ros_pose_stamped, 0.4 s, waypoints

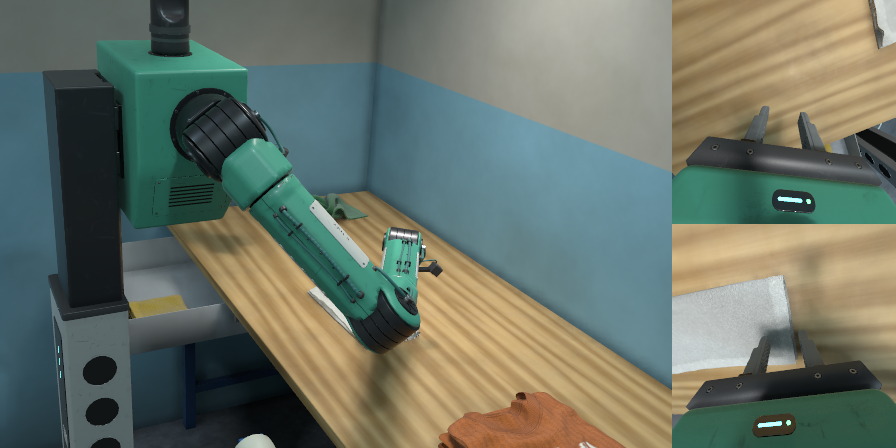R 508 -141 842, -1 8 -100, 1 -100 -8, 43. L 414 405 943, 20 -13 -97, -55 -84 0, 43. Base. Camera -349 -1418 1696, 45 81 -37, 89 -46 6
right_pose: {position: {x: 0.5076, y: -0.1413, z: 0.8423}, orientation: {x: -0.999, y: -0.006, z: 0.004, w: 0.039}}
right_gripper: {position: 0.0427}
left_pose: {position: {x: 0.4140, y: 0.4046, z: 0.9427}, orientation: {x: 0.951, y: -0.284, z: 0.114, w: 0.032}}
left_gripper: {position: 0.0435}
base: {forward: 0.0000, left: 0.0000, turn_left: 0.000}

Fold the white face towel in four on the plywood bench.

right_pose: {position: {x: 0.5075, y: -0.1395, z: 0.8325}, orientation: {x: -0.999, y: -0.006, z: 0.003, w: 0.039}}
left_pose: {position: {x: 0.4119, y: 0.4157, z: 0.9424}, orientation: {x: 0.961, y: -0.256, z: 0.098, w: 0.020}}
base: {forward: 0.0001, left: 0.0000, turn_left: -0.001}
